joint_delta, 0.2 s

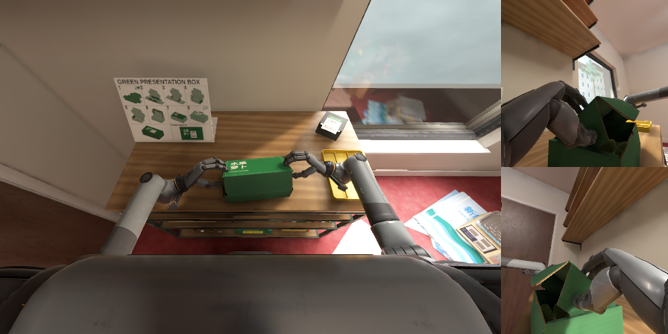R joints 4 30 -4 79 130 -82 -67, 459 -154 926, -15 91 -39, 51 41 76, 41, tips 17 20 124, 26 78 125, 6 77 125, -15 74 121. L joints -12 28 -6 101 128 -60 -69, 427 107 930, 8 -91 -40, -58 29 -76, 45, tips 17 -16 124, 26 -78 125, 6 -77 125, -15 -77 121. Torso joints 750. Base. Head 0 58. Camera 119 0 1490, 53 0 -85, 0 -100 0

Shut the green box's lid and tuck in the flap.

R503499500495501496499492t501505499i500497499m500497499r500499500 L495492506492506492485499t500499500i500501500m500500499r500501500 B500500500 E501500
